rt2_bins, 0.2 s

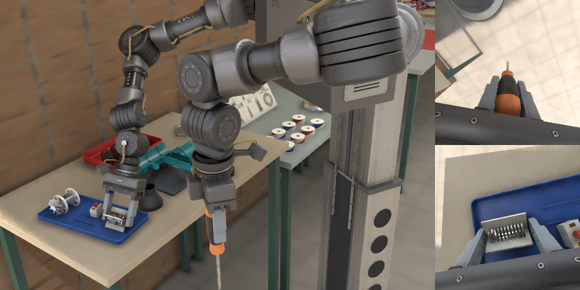R 566 -166 27, 39 31 -87, 62 -78 0, 70. L 470 320 273, -1 -1 -100, 19 98 -1, 29. Base. Camera 739 986 791, -35 -83 -44, -91 40 -4

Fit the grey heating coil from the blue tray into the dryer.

0 128 128 128 128 128 128 105 128 128 128 128 128 128 255 128 128 128
